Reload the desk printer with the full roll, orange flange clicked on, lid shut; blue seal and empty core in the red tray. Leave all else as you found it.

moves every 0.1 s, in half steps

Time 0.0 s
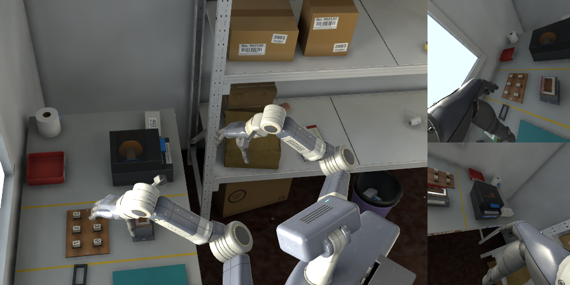C546 R538835560500600500419500559096t515488623i521606624m504606625r487607622l472604602e622830549 L455828481500600500581500441096t515512623i521394624m504394625r487393622l472396602e534823465

R500498497 L500498497
hold
Ri501500500r500489501l500498501
Ri502500500m501500500r500458494l502476507
Rm502500500r502436467l506446496
Rm502500500r503447447l507438468
Ri501500500r502475452l504460454
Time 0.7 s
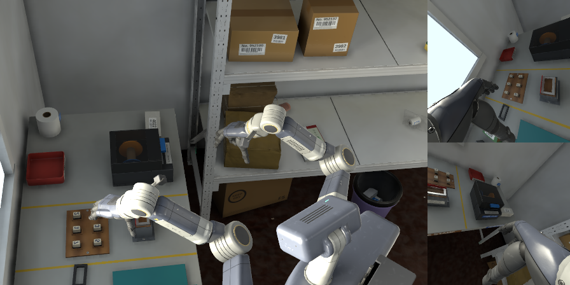C546 R537835560500600500419500559096t515488623i523606624m506606625r489544593l477552599e622830549 L455828481500600500581500441096t515512623i521394624m504394625r487393622l472396602e534823465

hold
Rl501500485
Rr500500498l501500497
R500496497l501500498 L502496496
R500486497r500500499e500490500 L502488496e500490500
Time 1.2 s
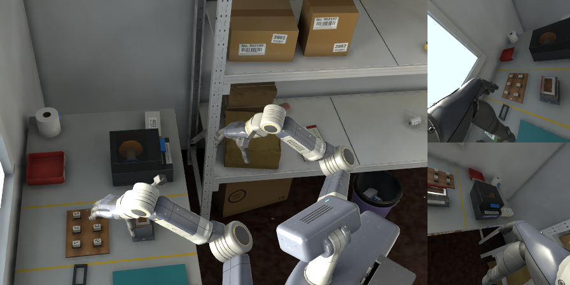C546 R537835560500600500419500559096t515488623i524605624m506606625r490540567l479539563e622829549 L455827481500600500581500441096t515512623i521394624m504394625r487393622l472396602e534823465

R502474496l500500498e500476500 L500476497e500478500
R502464496l500500498e500466500 L500466497e500466500
R502456496e497460500 L500458497e497460500
R500448497e496454501 L500448497e496454498
R500452497e496458501 L500452497e496456498
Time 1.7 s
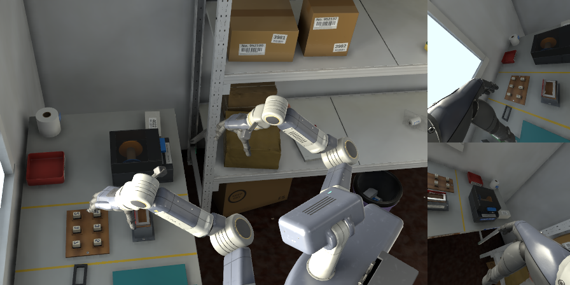C546 R538825560500600500419500559096t515488623i524605624m506606625r490540566l478539560e622820549 L455817481500600500581500441096t515512623i521394624m504394625r487393622l472396602e534813465

R500460497e497464500 L502462496e497464500
R500464497e499468501 L502466496e499468501
R500458497e499462501 L500458497e497460500
R500456497e500458500 L500454497e497456500
R500456497e500456500 L500456497e500458500
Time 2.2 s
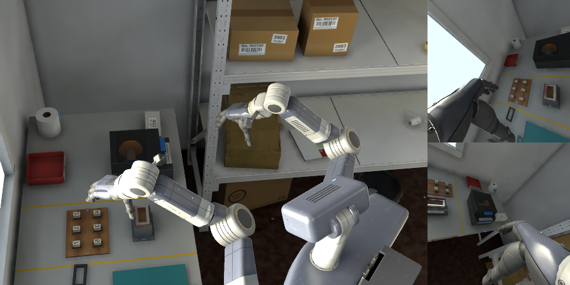C546 R537815560500600500419500559096t515488623i524605624m506606625r490540566l478539560e622809549 L455807481500600500581500441096t515512623i521394624m504394625r487393622l472396602e533802464

R502456496e500458500 L502458496e500458500
R502458496e499462501 L502460496e500462500
R501456499e497460500 L500456497e497460500
R500456497e497458500 L500456497e497458500
R500458497e500460500 L500460497e500460500
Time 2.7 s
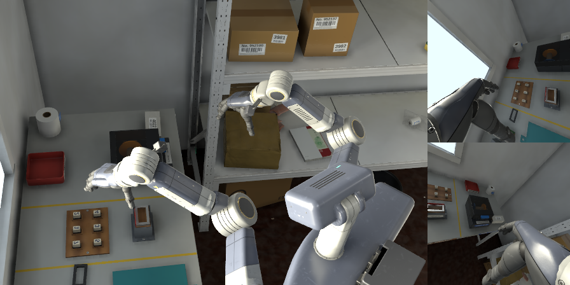C546 R538802560500600500419500559096t515488623i524605624m506606625r490540566l478539560e622797549 L455795481500600500581500441096t515512623i521394624m504394625r487393622l472396602e533791464

R502462496e500462500 L502462496e500462500
R502460496e499464501 L502462496e500464500
R500458497e497462500 L500460497e499462501
R500458497e499460501 L500458497e500460500
R500462497e500462500 L500462497e500462500
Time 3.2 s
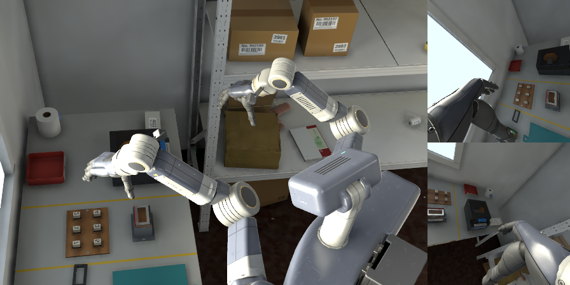C546 R538791560500600500419500559096t515488623i524605624m506606625r490540566l478539560e622786549 L455784481500600500581500441096t515512623i521394624m504394625r487393622l472396602e534780465

R502472496e503470500 L502472496e501470501
R502482496e501482499 L502484496e501484501
hold
hold
hold
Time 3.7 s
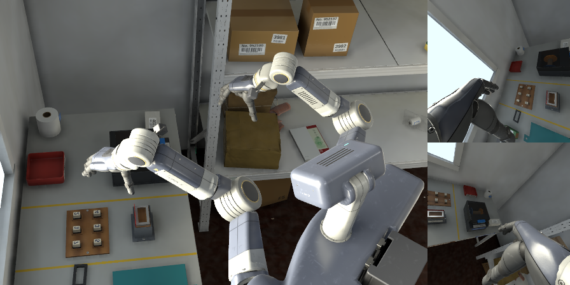C546 R538788560500600500419500559096t515488623i524605624m506606625r490540566l478539560e622782549 L455780481500600500581500441096t515512623i521394624m504394625r487393622l472396602e534776465

hold
hold
R497494497501500501500
R487484504503496506500
R471470513505492512500e469512507 L500498497
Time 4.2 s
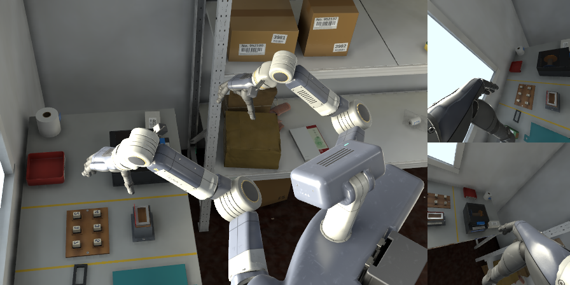C546 R536785561497600501418497557096t515488623i524605624m506606625r490540566l478539560e622782549 L455780481500600500581500441096t515512623i521394624m504394625r487393622l472396602e534776465

R455456522511488517500e451516509
R443444530512486522500e437522508
R436436537511486527500e428526507
R429436543513484529500e418528502
R424448553513484529500e407532496
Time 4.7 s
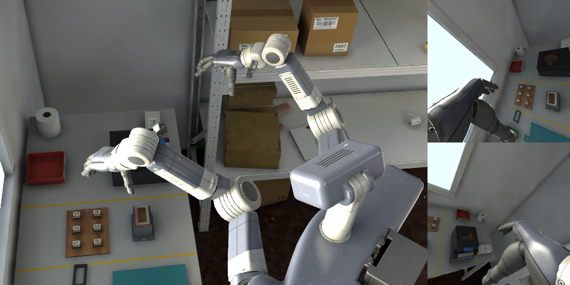C546 R520772571476597509414475545096t515488623i524605624m506606625r490540566l478539560e604788551 L455780481500600500581500441096t515512623i521394624m504394625r487393622l472396602e534776465

R420466557511486527500e394542485
R414494557509488522500e392540477
R406526554506488516500e390540465
R398562542504486507500e390540454
R391598521503484500500e396540446
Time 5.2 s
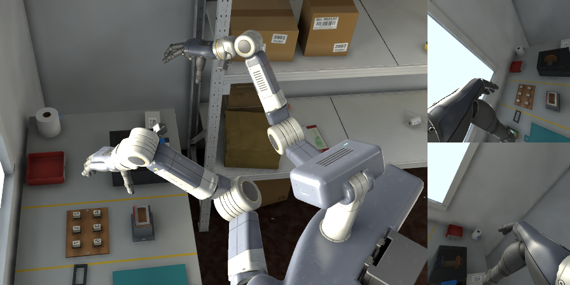C546 R492776587459591509414459530096t515488623i524605624m506606625r490540566l478539560e575798544 L455780481500600500581500441096t515512623i521394624m504394625r487393622l472396602e534776465

R388626496502482493500e406538439
R389646471502478487500e415534434
R396654446502476485500e424532431
R410654428502474482500e438528432
R426640416504474483500e449524438
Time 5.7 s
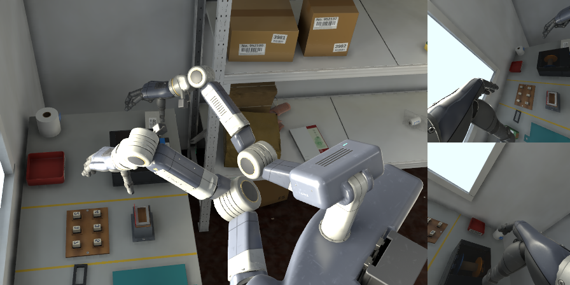C546 R464817575471596501405471510096t515488623i524605624m506606625r490540566l478539560e554807526 L455780481500600500581500441096t515512623i521394624m504394625r487393622l472396602e534776465

R443618417503476486500e463518447
R459594426503480489500e472512461
R476564444503484492500e481506474
R489534467500492494500e489500485
R496510487
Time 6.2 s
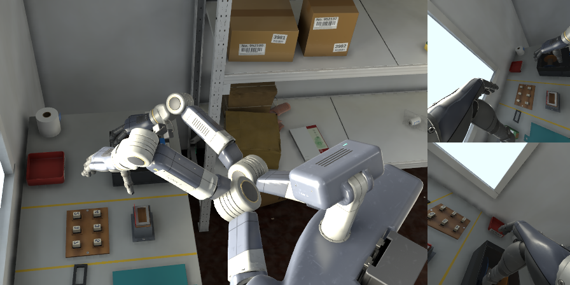C546 R456836561479598499402479495096t515488623i524605624m506606625r490540566l478539560e547811516 L455780481500600500581500441096t515512623i521394624m504394625r487393622l472396602e534776465

R502498496500500500500
R503496497
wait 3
R503496497
R504496496
hold
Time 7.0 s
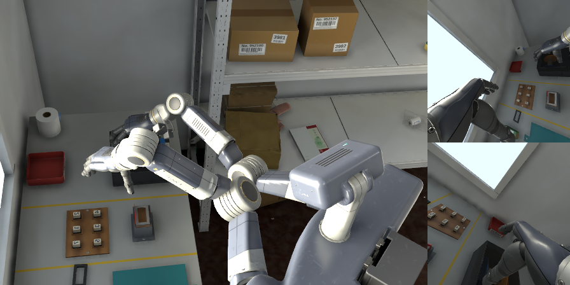C546 R456836561479598499402479495096t515488623i524605624m506606625r490540566l478539560e547811516 L455780481500600500581500441096t515512623i521394624m504394625r487393622l472396602e534776465

hold
hold
hold
B502495502
B505488504
R503498500 B508480508
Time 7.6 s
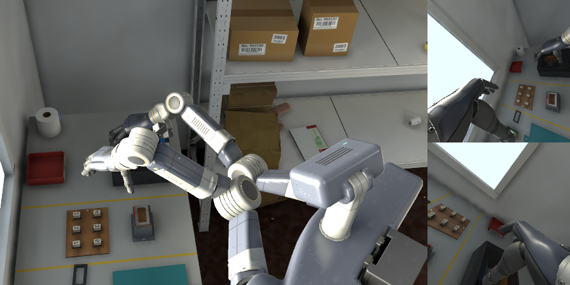C546 R455836562479598499402479494096t515488623i524605624m506606625r490540566l478539560e547811518 L455780482500600500582500442096t515512623i521394624m504394625r487393622l472396602e534776467

B511473510
B514465513
B517458515
B519453518
B521448519
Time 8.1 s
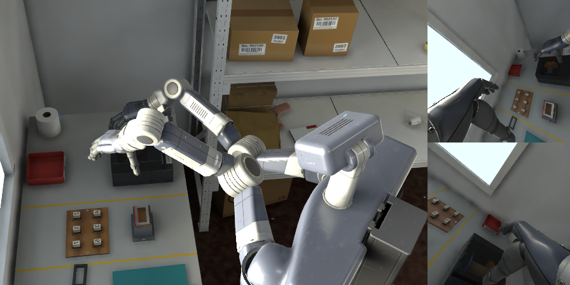C546 R453836576480598498403479490096t515488623i524605624m506606625r490540566l478539560e547811536 L457780496500600500584500446096t515512623i521394624m504394625r487393622l472396602e537776485

B523444521
B525440522
B526438524
B527436524
B527435524
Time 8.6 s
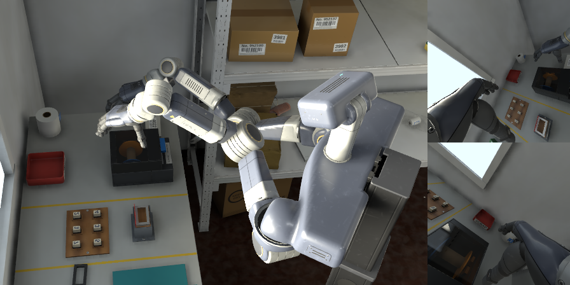C546 R448836598480598496404479481096t515488623i524605624m506606625r490540566l478539560e545811567 L458780520500600500589500454096t515512623i521394624m504394625r487393622l472396602e539776515

B527435524
B527437524
B526440523
B524443522
B522446520
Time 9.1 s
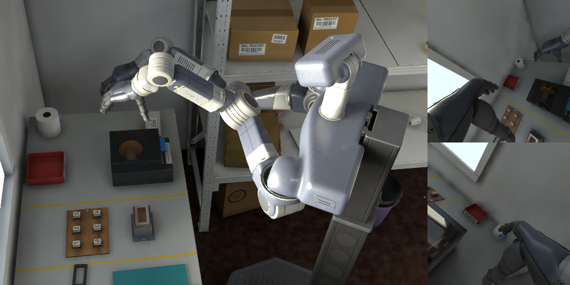C546 R440836623480598494406479472096t515488623i524605624m506606625r490540566l478539560e539811598 L457780546500600500593500462096t515512623i521394624m504394625r487393622l472396602e539776546

B520451518
B517457516
B515463514
B512470511
B509477509
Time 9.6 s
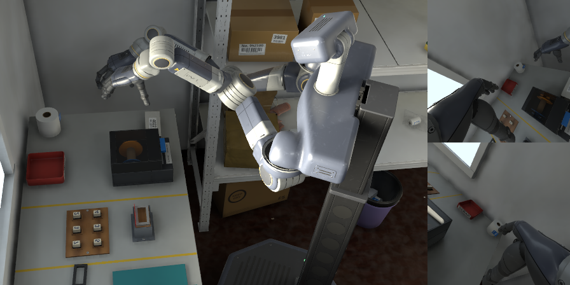C546 R434836637481598493408479467096t515488623i524605624m506606625r490540566l478539560e535811619 L456780561500600500595500467096t515512623i521394624m504394625r487393622l472396602e537776566

B506485506
B503493503
hold
hold
hold
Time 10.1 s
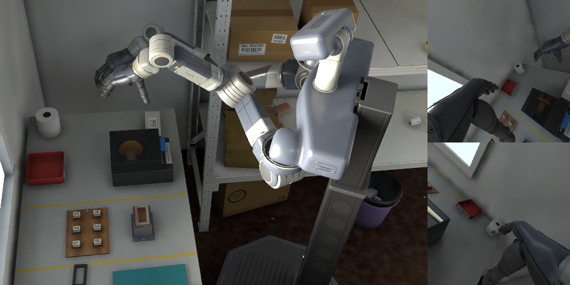C546 R433836638481598493408479466096t515488623i524605624m506606625r490540566l478539560e534811622 L456780561500600500595500468096t515512623i521394624m504394625r487393622l472396602e536776570

L500498497500498500500
L496494493500496503500
L492486483501490507500e487512495
L490480471501486510500e479516492
L486474461502482511500e472514487
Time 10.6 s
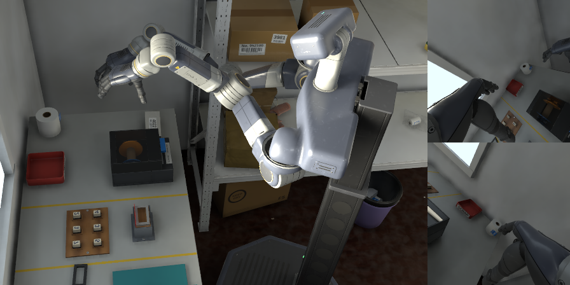C546 R433836638481598493408479466096t515488623i524605624m506606625r490540566l478539560e534811622 L453777557495600500597505476096t515512623i521394624m504394625r487393622l472396602e534777569

L484466455504480516500e471516486
L482460451503476519500e464522481
L484454447503472521500e461526478
L485450446502472526500e463530477
Re499500501 L490446444503472530500e457532471
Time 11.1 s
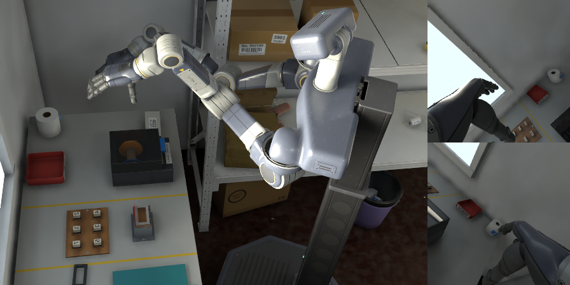C546 R433836638481598493408479466096t515488623i524605624m506606625r490540566l478539560e534811622 L447765544474597499597526500096t515512623i521394624m504394625r487393622l472396602e525783564

L494442446503472530500e455534465
L498438450503472533500e451532458
L502438458501474537500e454538455
L509438468500478538500e454538450
L514442479498480540500e455540441
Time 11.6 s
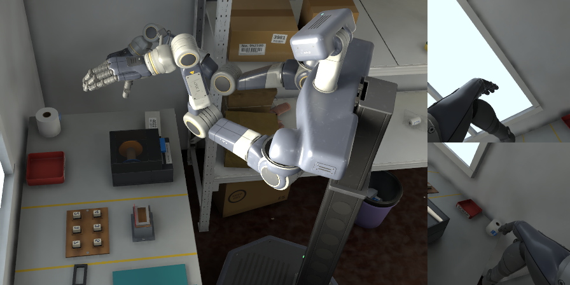C546 R433836638481598493408479466096t515488623i524605624m506606625r490540566l478539560e534811622 L446749533448585492582552521096t515512623i521394624m504394625r487393622l472396602e513793553

L516450491497484538500e457542439
L517460504494490538500e462544435
L518470516493496536500e466540433
L517484531491500532500e469540428
L518502540490504528500e474542424
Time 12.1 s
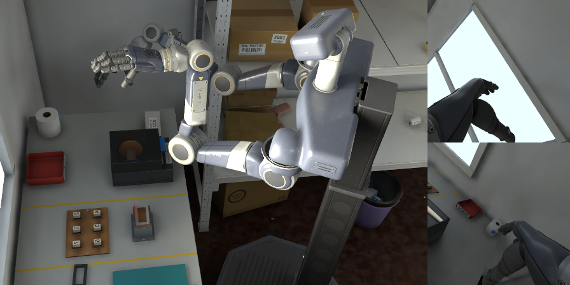C546 R433836638481598493408479466096t515488623i524605624m506606625r490540566l478539560e534811622 L449739537421559482555580523096t515512623i521394624m504394625r487393622l472396602e503803535

L516520547489510524500e480540421
L513538553488514519500e487540423
L512556557488518514500e492538423
L510572558487520506500e498536426
L510588556487520501500e502532428
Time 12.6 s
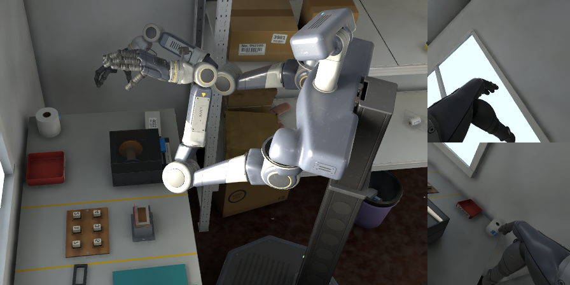C546 R433836638481598493408479466096t515488623i524605624m506606625r490540566l478539560e534811622 L452753552412546489546589505096t515512623i521394624m504394625r487393622l472396602e499814515

L515600552490522495500e506532429
L516610545493522490500e510530434
L521616538494522484500e513528437
L525620531494522481500e517524444
L530618524495520480500e518524446
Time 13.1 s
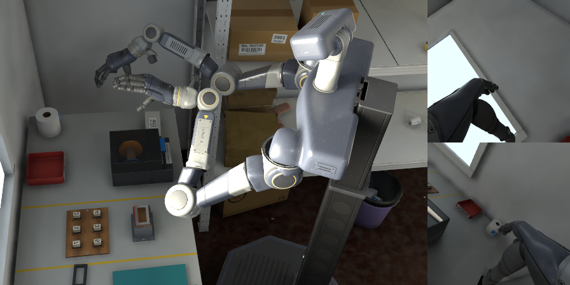C546 R433836638481598493408479466096t515488623i524605624m506606625r490540566l478539560e534811622 L456782563416554501554584491096t515512623i521394624m504394625r487393622l472396602e502822497

L533614518497518476500e519522453
L536610513498516474500e519518458
L539602507500512476500e519516464
L541592503500510476500e518516467
L540580502501510477500e518514473
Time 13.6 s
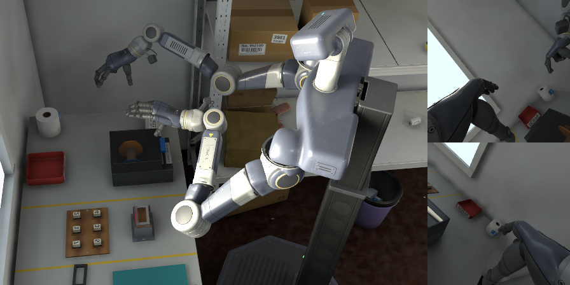C546 R433836638481598493408479466096t515488623i524605624m506606625r490540566l478539560e534811622 L467812567430571511569570481096t515512623i521394624m504394625r487393622l472396602e507827486

L538570500501508480500e515512475
L535558500499506482500e512508481
L531546499501504483500e511506485
L526534498502504487500e509506489
L517522498500502492500e505504493
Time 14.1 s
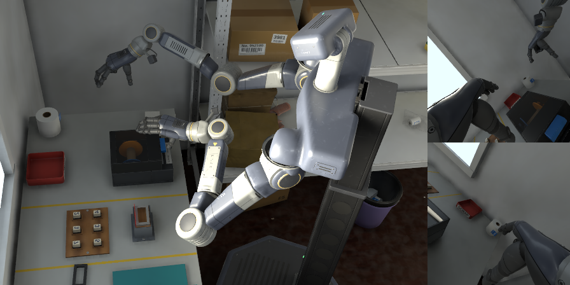C546 R433836638481598493408479466096t515488623i524605624m506606625r490540566l478539560e534811622 L476828567444581516578558478096t515512623i521394624m504394625r487393622l472396602e511829480

L510512499
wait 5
L503498500
hold
hold
L504498496
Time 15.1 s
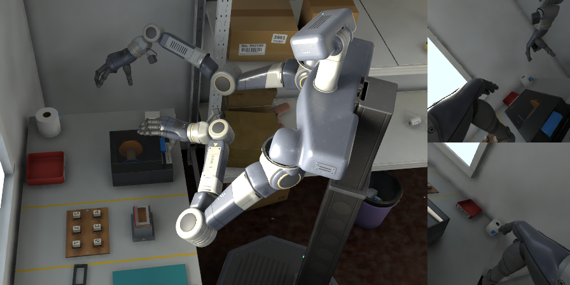C546 R433836638481598493408479466096t515488623i524605624m506606625r490540566l478539560e534811622 L477829567445582516579557477096t515512623i521394624m504394625r487393622l472396602e511830480

R503498497 L511502482501500504500
R500498497500498500500t500503501i500498501m500497500 L521508464502498509500t500496501i500504501m500504500r500504500l500503502
Rt500507502i500494502r500500499l501500499 L538518441505496517500t500489501i500512501m500512500r500512500l500509505e544510435
R500496497501498501500t500502501i500498501r501500500 L551528429505494523500i500512501m500512500r500512500e566516421
Rt500508502i500495501m500496500r500500499 L557530459506494524500t500487500i500512500m500512500r500512500l501509504e566530453
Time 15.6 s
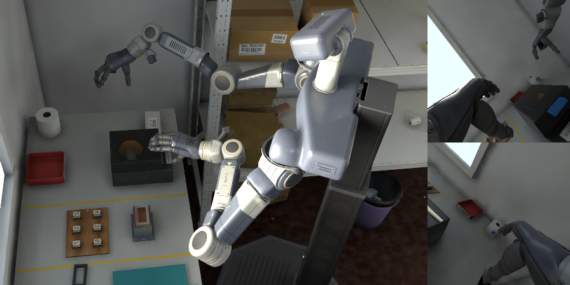C546 R433836638481598493409479465096t515492624i524602626m506604625r490540566l479539559e533810622 L485833554433573516571569482081t515502624i521406626m504405625r488405622l472404607e521833467

Rt500498499i500502499m501500500r500500501 L554528505505496523500t500488500i500511500m500512500r500512500l501510503e535534506
L540528556504498516500t500487500i500511500m500512500r500512500l501509502e511546560
Rt500496499m500502500 L526530590504500510500t500486500i500511500m500512500r500512500l500512501
L511542598502500509500t500488500i500511500m500512500r500512500l500513500
L502554588501498510500t499500500i500501500m500501500r500506500l500506500
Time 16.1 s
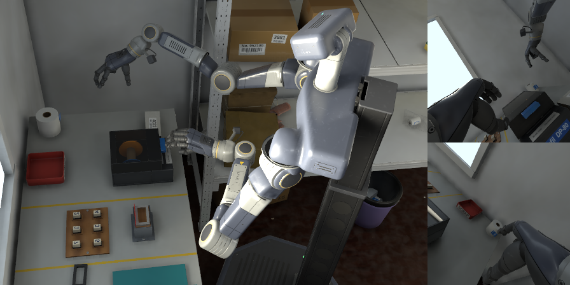C546 R432836638481598493409479465095t515491624i523599626m506604625r490540566l479539559e533810622 L492842572424563518561578486045t515483624i521423626m504423625r488423622l473422609e528845482

L491558573502496511500t501487498i500507499m500504499r500506500l500505500
L485556560502496511500t500499500i500504500m500504500
L485542543502498509500t500497500m500505500r500503500l500503500
L490528528503500506500t500501500i500501500m500501500
L497512514501500504500t501479496i500510498m500504499
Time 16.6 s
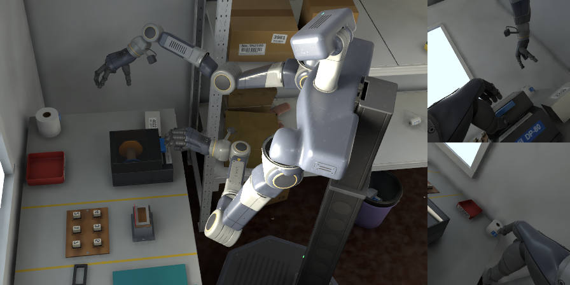C546 R433836638481598493409479465096t515490624i523599626m506604625r490540566l479539559e533810622 L489853585419557516555582489038t515480624i521427625m504426625r488427622l473425609e532850495

L500502503t500499500i500501500m500501500
Lt501490498i500506499m500504499
Lt499510502i500495501m500499501
hold
Lm500499501
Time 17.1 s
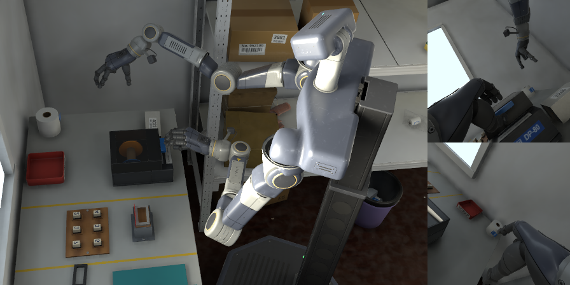C546 R433836638481598493409479465096t515490624i523599626m506604625r490540566l479539559e533810622 L489854585419556516555583489033t515476624i521429625m504428625r488427622l473425609e532850496

R503500500
hold
R503498500
hold
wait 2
L494502500
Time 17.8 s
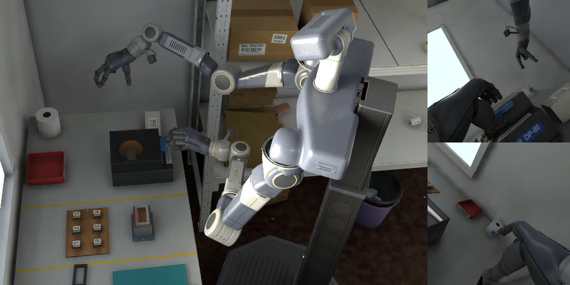C546 R433836638480598493409479465096t515490624i523599626m506604625r490540566l479539559e533810623 L488854585419556516555583489035t515478624i521428625m504428625r488427622l473425609e532850496

L484504501
L470508503
L463508504
L466508504e481490506
L470502503501500499500
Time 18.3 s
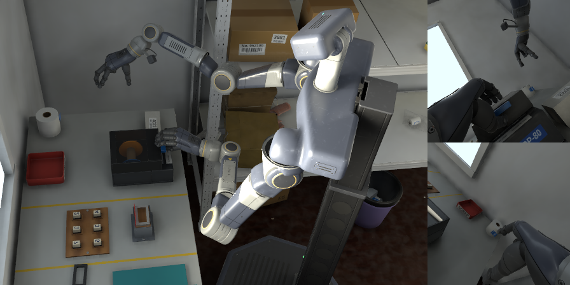C546 R433836638481598493409479465096t515490624i523599626m506604625r490540566l479539559e533810623 L480856586419556516555583489035t515478624i521428625m504428625r488427622l473425609e529849496

L477486499505500493500
L483468496508500488500
L480446493509502481500
L471430492511502476500
L461424490513502472500e469480499
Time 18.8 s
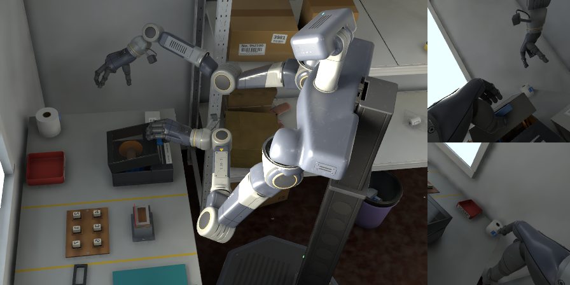C546 R433836638480598493409479465096t515490624i523599626m506604625r490540566l479539559e533810623 L473844586429567522568573495037t515480625i521428625m504428625r488427622l473425609e526847495

L454424488516502470500e460472501
L447428486516502470500e457468504
L440434485516500470500e457464507
L433442483516498470500t500497499e456460508
L429450484516498470500e456458508
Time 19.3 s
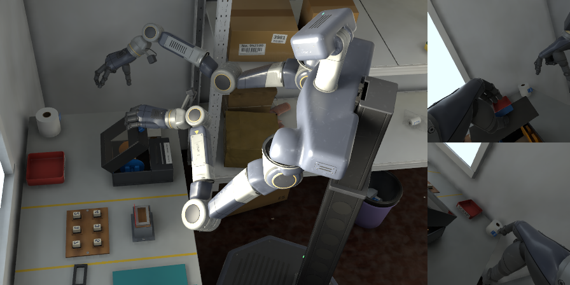C546 R433836638480598493409479465096t515490624i523599626m506604625r490540566l479539559e533810623 L459828583449580532585553503037t515480625i521428625m504428625r488427622l473425609e515838497

L424458482517496468500e459458508
L419466482517494468500e461456508
L416474482516494470500t500498500e463454510
L415484481514492471500e467454511
L415494481513492469500
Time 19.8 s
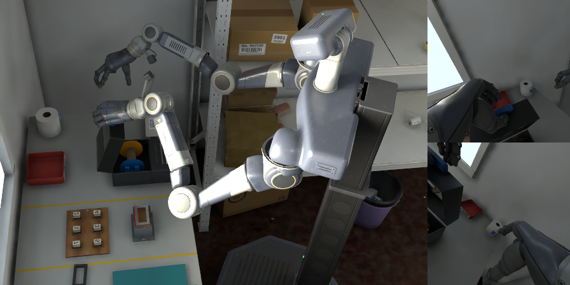C546 R433836638480598493409479465096t515490624i523599626m506604625r490540566l479539559e533810623 L435820578475587542597521514034t516477624i521428625m504428625r488427622l473425609e504825500

L416502482513490469500
L423508484511490474500t500501501
L431512484508492476500
L445514488507492480500
L458514490505492485500t499502500
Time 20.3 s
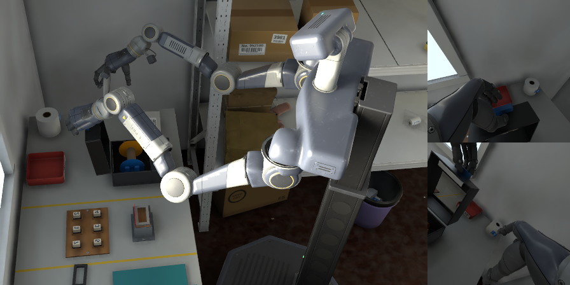C546 R432836638481598493409479465096t515490624i523599626m506604625r490540566l479539559e533810622 L416823575493587549597496522034t516477625i521428625m504428625r488427622l473425609e498814506

L471510492503494489500
L482506495502496493500
L493502498502498496500
hold
hold
L503498497
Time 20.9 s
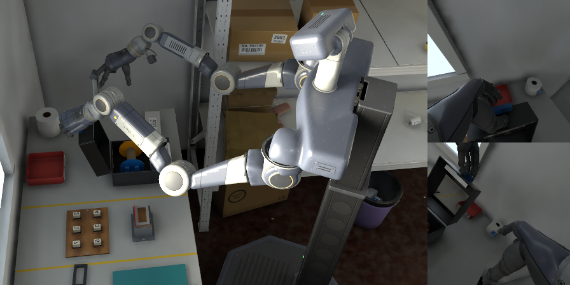C546 R433836638481598493409479465096t515490624i523599626m506604625r490540566l479539559e533810622 L413824574497587550597490524036t515479625i521428625m504428625r488427622l473425609e497810509

hold
hold
L501498499
hold
L501498499
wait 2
L503486497
L504472499t500502500i500498500m500498500r500498500l500498500
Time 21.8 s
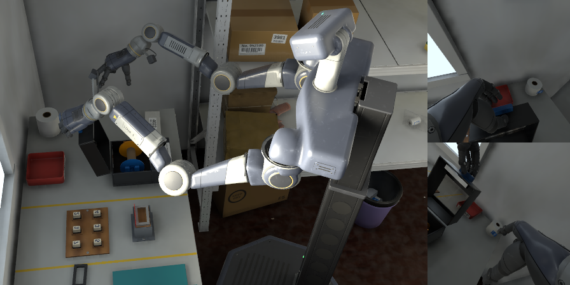C546 R432836638481598493409479465096t515490624i523599626m506604625r490540566l479539559e533810622 L412822574496587550597490524036t515479625i521428625m504428625r488427622l473425609e496809509

L517458504496502501500
L534452510491502502500
L561462520483502505500e497488503
L589482527474504504500
L601508530470504506500
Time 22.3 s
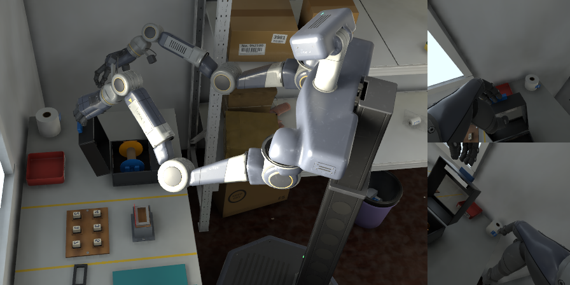C546 R433836638481598493409479465096t515490624i523599626m506604625r490540566l479539559e533810622 L427814578494593536597497523040t515481625i521426625m504426626r488425622l473423609e496807509

L599532531466504507500
L591560528466506507500
L578582523466506507500e515534516
L564598520470504506500e516536512
L552602515474504504500
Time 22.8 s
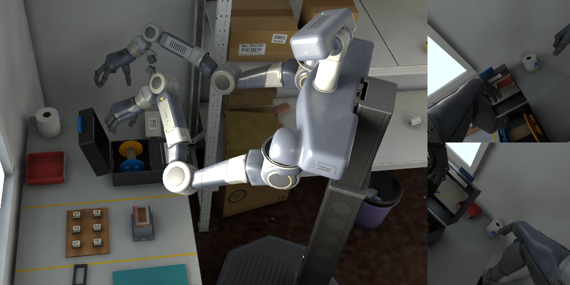C546 R433836638481598493409479465096t515490624i523599626m506604625r490540566l479539559e533810623 L448835583488599508598511518040t515481625i521426625m504426626r488425622l473423609e500815513

L538604509480504502500
L525600504487502501500
L515576502493500501500
L508548500496500501500
L504522499
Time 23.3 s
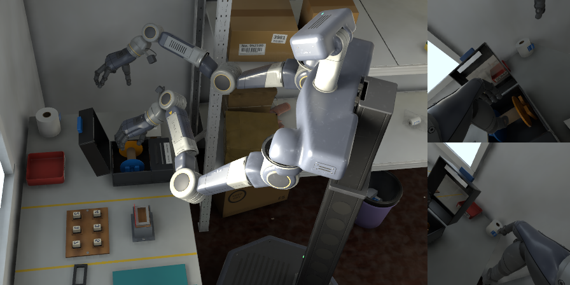C546 R433836638480598493409479465096t515490624i523599626m506604625r490540566l479539559e533810623 L453855584486599498598514515040t515481625i521426625m504426626r488425622l473423609e505825514

hold
L501498499
hold
L501500499
L501510499e499498499
L501524499e501502499
L501540499499500501500e507510499
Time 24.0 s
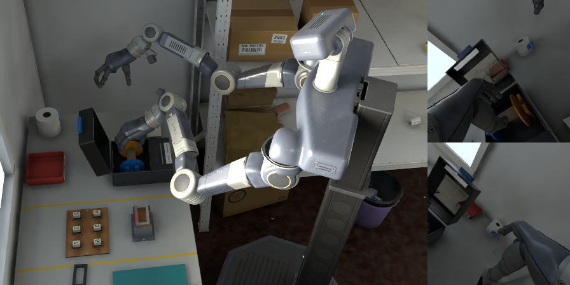C546 R433836638480598493409479465096t515490624i523599626m506604625r490540566l479539559e533810623 L453858584486599498598514515040t515481625i521426625m504426626r488425622l473423609e505826514

L501552499
L503552500
L501542499500500500500
L501526499
L501514499
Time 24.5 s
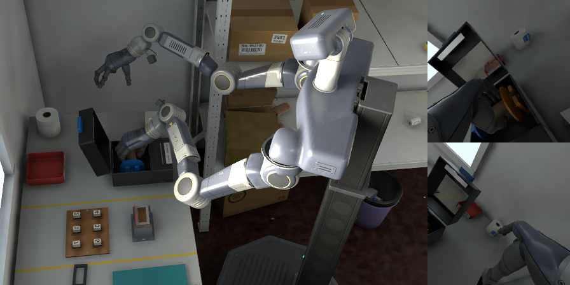C546 R433836638481598493409479465096t515490624i523599626m506604625r490540566l479539559e533810623 L452870584486599498598514515040t515481625i521426625m504426626r488425622l473423609e508830513

hold
hold
Lt500495500i500504500m500505500r500504500l500504500
Lt500488500i500512500m500512500r500512500l500512500
Lt501490498i500505499m500503499r500507500l500506500
